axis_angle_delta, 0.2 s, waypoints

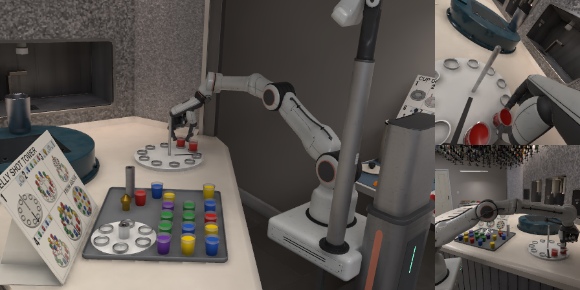R 859 34 64, 0 0 -100, 71 70 0, 22, tips 21 36 176, 21 96 178, 9 64 89, -14 60 80, -31 59 72. Camera -687 1247 719, 69 -64 -33, -66 -74 6

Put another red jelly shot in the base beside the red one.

position: 0.0 0.0 0.1; rotation: -0.47 0.88 -0.09 0.1; gripper: 2.5; thumb: 0.0 -0.2 0.0; index: -0.1 0.2 0.0; middle: 0.0 0.0 0.0; ring: 0.0 0.0 0.0; little: 0.1 0.0 0.0
